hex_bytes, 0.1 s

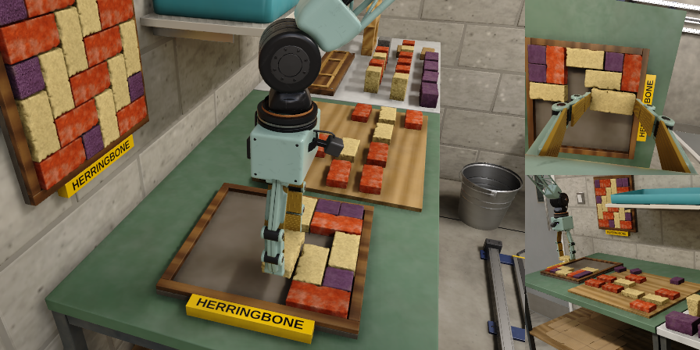R 43 523 629, 1 100 1, -31 2 -95, 105. Base. Camera 622, 0 52 85, 100 -1 0

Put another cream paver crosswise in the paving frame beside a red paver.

7F582B8508047FA7E5771800800800
